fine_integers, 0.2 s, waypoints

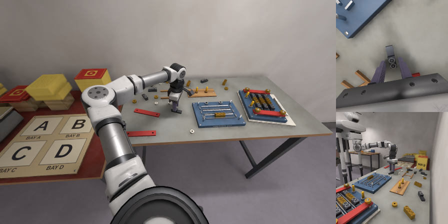R 790 -139 41, 0 -1 -100, -88 47 0, 35. Base. Camera 250 -12 553, 70 -11 -71, -15 -99 0
78985,-13942,4082,16134,-26917,104,3461,0,0,0

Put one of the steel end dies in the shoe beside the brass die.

78983,-13941,2482,16140,-26922,127,3461,1,0,0
